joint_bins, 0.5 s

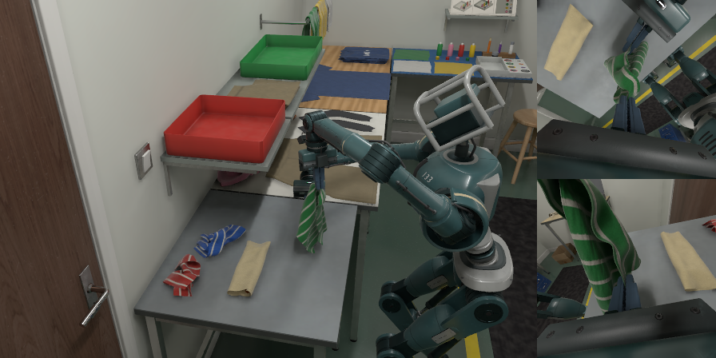R joints 68 27 -66 85 -62 59 -56, 488 48 130, -13 89 -45, 99 13 -2, 2. L joints 136 16 -119 80 -45 97 -9, 446 100 278, -10 12 -99, -87 -50 3, 2. Torso joints 298. Base. Camera 267 1436 1095, 22 -83 -51, -97 -24 -3

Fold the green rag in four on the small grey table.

153 166 121 171 115 148 170 1 130 143 142 158 127 105 121 0 128 128 128 128
